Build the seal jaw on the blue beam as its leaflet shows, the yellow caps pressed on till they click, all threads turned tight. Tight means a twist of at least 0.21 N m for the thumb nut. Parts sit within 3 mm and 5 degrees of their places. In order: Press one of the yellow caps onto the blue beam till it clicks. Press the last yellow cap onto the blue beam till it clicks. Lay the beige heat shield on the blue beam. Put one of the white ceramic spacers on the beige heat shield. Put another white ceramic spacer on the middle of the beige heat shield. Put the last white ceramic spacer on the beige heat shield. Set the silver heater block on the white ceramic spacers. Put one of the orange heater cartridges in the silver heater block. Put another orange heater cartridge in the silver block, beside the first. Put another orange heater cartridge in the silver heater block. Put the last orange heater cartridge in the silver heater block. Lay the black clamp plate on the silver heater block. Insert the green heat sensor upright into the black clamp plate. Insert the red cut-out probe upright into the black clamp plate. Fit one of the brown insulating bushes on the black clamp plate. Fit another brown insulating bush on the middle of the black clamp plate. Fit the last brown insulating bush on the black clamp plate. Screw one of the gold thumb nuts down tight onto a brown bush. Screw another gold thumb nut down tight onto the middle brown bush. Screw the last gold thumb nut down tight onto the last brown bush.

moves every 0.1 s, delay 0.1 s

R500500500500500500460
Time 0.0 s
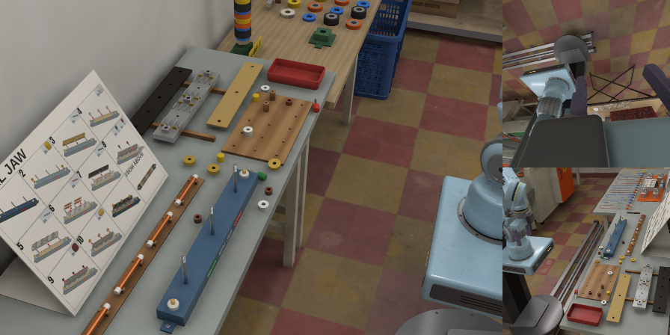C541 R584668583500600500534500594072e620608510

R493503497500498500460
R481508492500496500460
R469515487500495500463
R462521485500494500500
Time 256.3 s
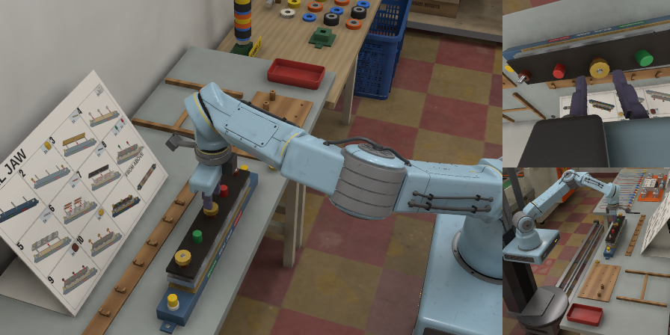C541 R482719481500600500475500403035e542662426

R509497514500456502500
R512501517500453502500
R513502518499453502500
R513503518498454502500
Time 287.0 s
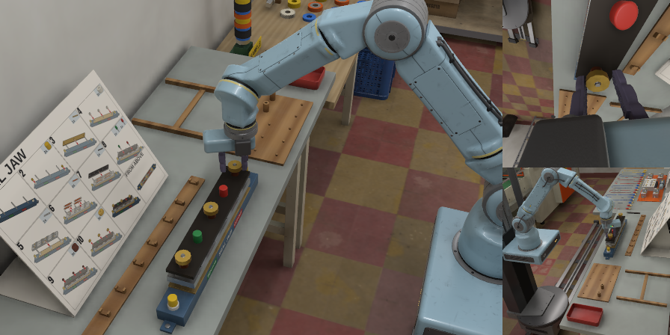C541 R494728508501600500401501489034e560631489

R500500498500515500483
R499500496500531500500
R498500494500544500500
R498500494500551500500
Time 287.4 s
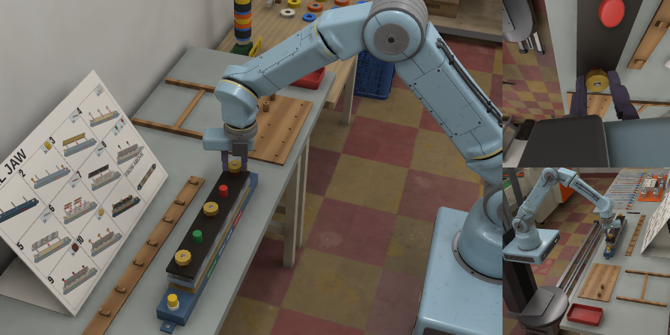C541 R494728507501600500400501504028e559631487

R497500495500553500500
R496500495500554500500e491503478
R495500496500554500500e490505478
R494500497500554500500e490506480
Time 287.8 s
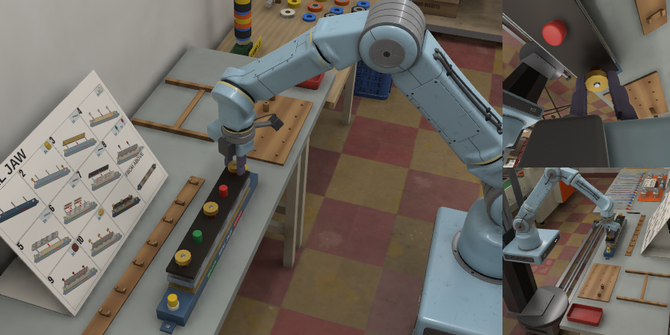C541 R493728505501600500439501579027e556632479

R494500499500554500500e490508481
R494500500500553500500
R494500501500553500500
R494500503500554500500
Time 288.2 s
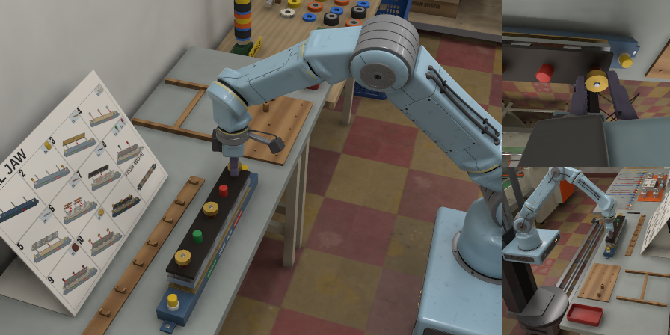C541 R490728504500600500516500599027e552635470

R495500504500554500500
R495500505500555500500
R497500506500555500500e487515483
R498500506500554500500
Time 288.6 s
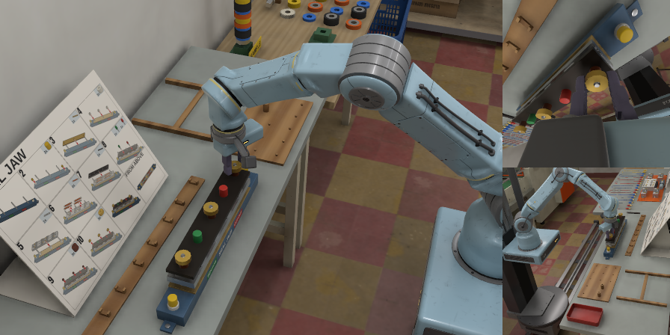C541 R488728506500600500584500555027e548640463

R499500507500554499500
R500500507500554499500
R502500507500554500500
R503500506500554500500e489518484
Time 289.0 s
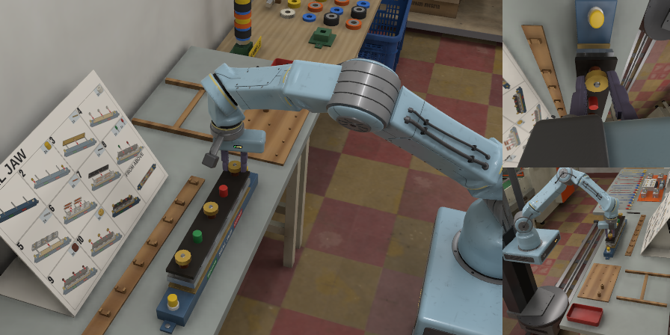C541 R487728508500600500597500476027e543646457

R504500506500554499500
R505500505500554499500
R506500504500554500500
R506500502500553500500
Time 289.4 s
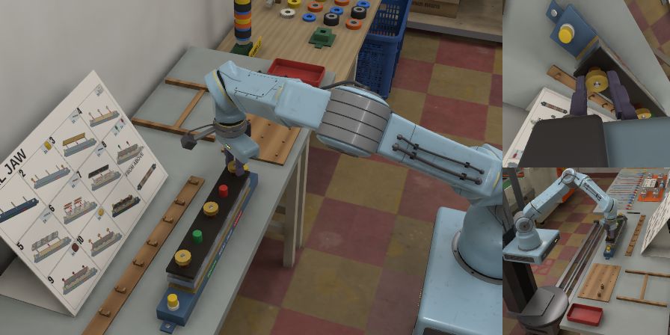C541 R489728511500600500549499413027e539654450

R506500501500546500500
R505500500500537500500e493518488
R503500500500522499500e496512492
hold
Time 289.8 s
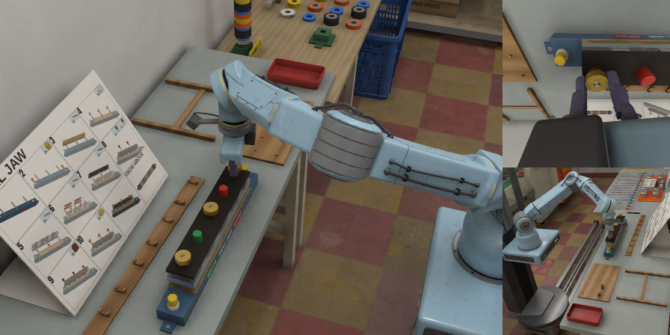C541 R491728511500600500483500401027e536661444

R501500500500503500500
hold
hold
R501500500500502500510
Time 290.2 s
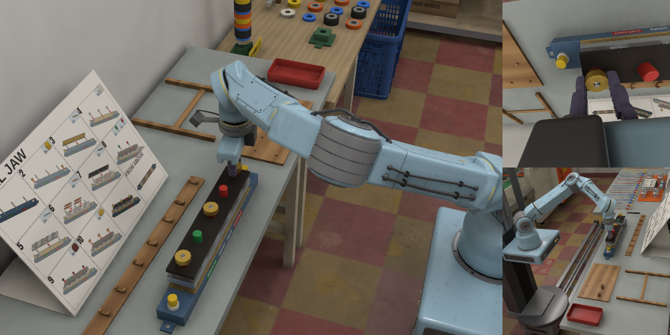C541 R491728511500600500477500403027e535662443

R501500500500502500508
R500500500500501500500
hold
hold
R500497501
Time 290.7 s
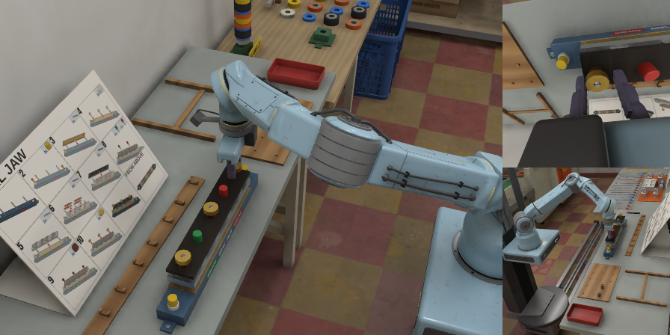C541 R492728511500600500476500403035e535662443

R500491502
R501479502
R501469501
R500461500
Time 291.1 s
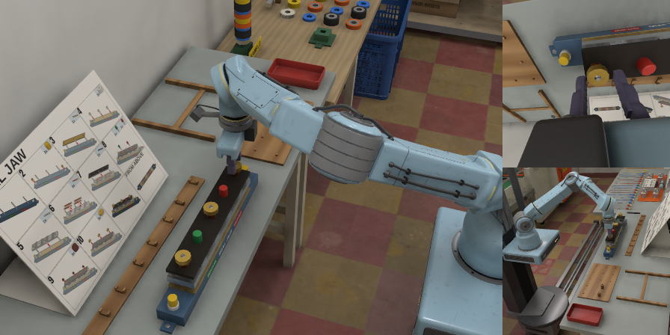C541 R492723512500600500476500403035e537660444

R500459501
R500463501
R500470500
R499483500
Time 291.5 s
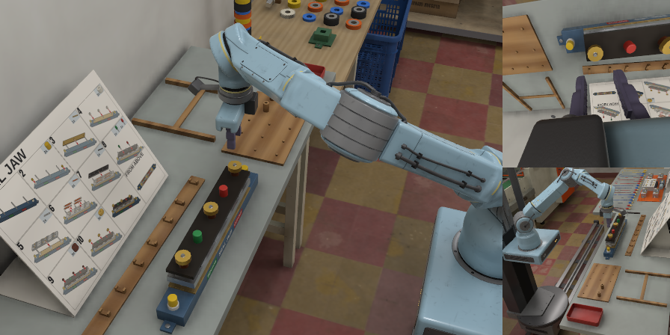C541 R492708512500600500476500403035e541651447

R500495500
hold
hold
hold
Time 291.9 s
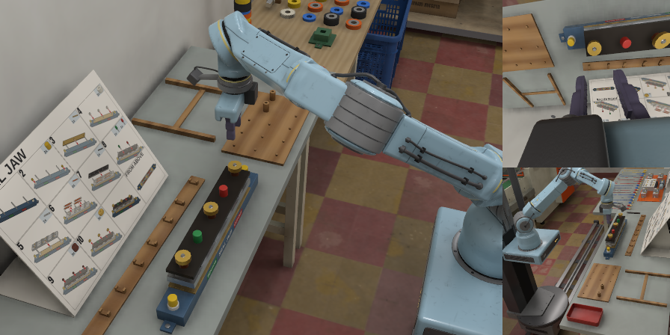C541 R492702512500600500476500403035e543649448

hold
hold
hold
hold
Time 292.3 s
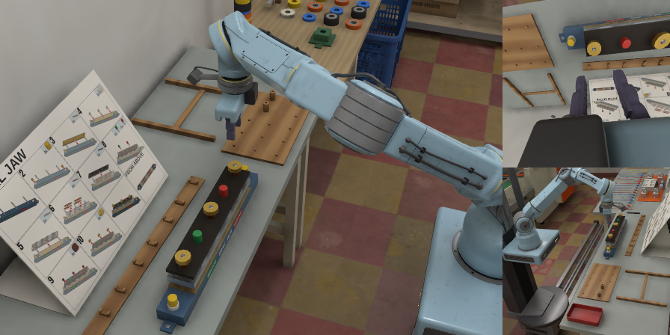C541 R492702512500600500476500403035e543649448

hold
hold
hold
hold
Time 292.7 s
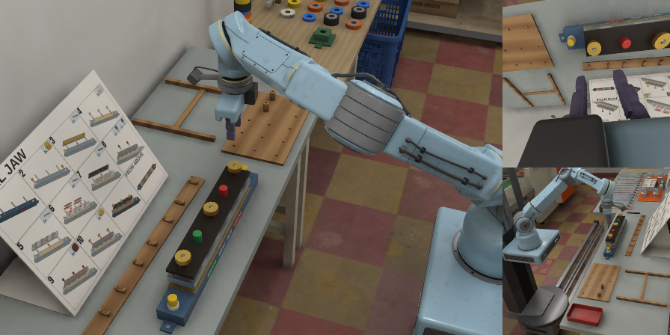C541 R492702512500600500476500403035e543649448

done
